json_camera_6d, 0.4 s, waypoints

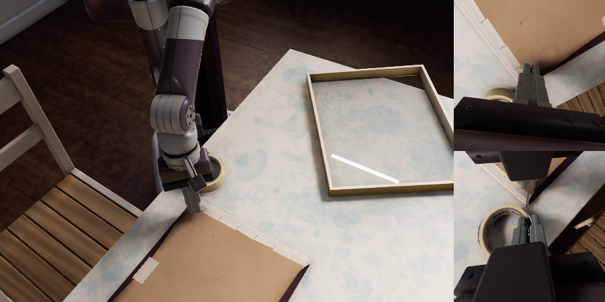R -82 49 932, 21 98 1, -96 20 -20, 8. L -67 109 876, 12 77 63, -97 22 -8, 1. Camera 755, -9 -65 -75
{"right": {"position": [-0.082, 0.049, 0.932], "rotation": [0.200, -0.031, -0.979, -0.958, 0.205, -0.202], "gripper": 0.008}, "left": {"position": [-0.067, 0.109, 0.876], "rotation": [0.200, 0.598, -0.776, -0.973, 0.218, -0.083], "gripper": 0.001}}

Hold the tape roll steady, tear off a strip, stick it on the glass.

{"right": {"position": [-0.083, 0.049, 0.934], "rotation": [0.203, -0.024, -0.979, -0.957, 0.205, -0.204], "gripper": 0.000}, "left": {"position": [-0.069, 0.127, 0.854], "rotation": [0.185, 0.508, -0.841, -0.973, 0.215, -0.085], "gripper": 0.000}}
